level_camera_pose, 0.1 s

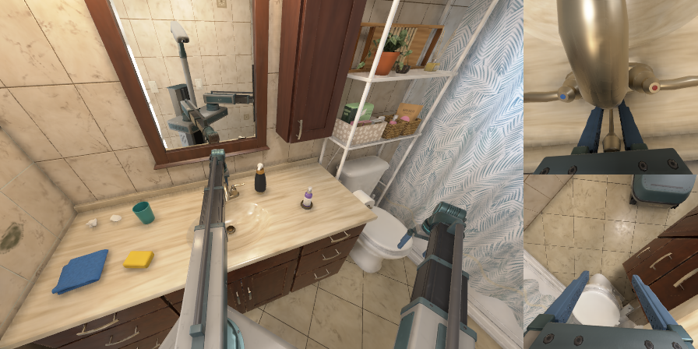R 649 714 399, 0 100 0, -90 0 43, 80. L -228 714 787, 0 100 -1, -95 0 -33, 25. Camera 1612, 0 61 79, 100 0 0
R662678350500600500410500543080 L443678447500600499405500467025

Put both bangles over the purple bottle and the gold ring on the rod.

L443678447500600499405500467040
